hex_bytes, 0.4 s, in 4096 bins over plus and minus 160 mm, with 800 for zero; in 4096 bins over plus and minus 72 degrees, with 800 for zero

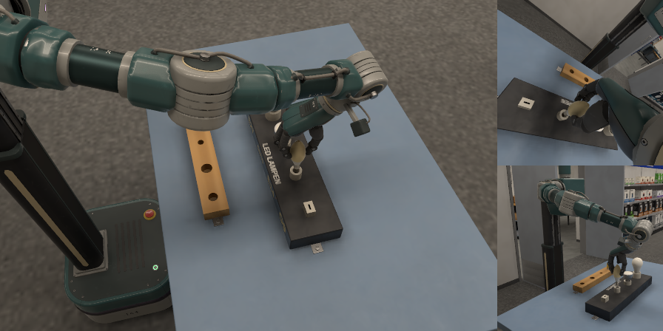R 92 732 568, -1 100 0, -100 -1 -5, 26, tips 15 26 124, 24 67 125, 6 67 125, -10 42 56, -22 41 51. Base. Camera 874, -2 81 59, 100 2 0

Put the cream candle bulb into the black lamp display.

8047F58D27ED7FF802E1E800800800800800800800800800800800800800800800800800800
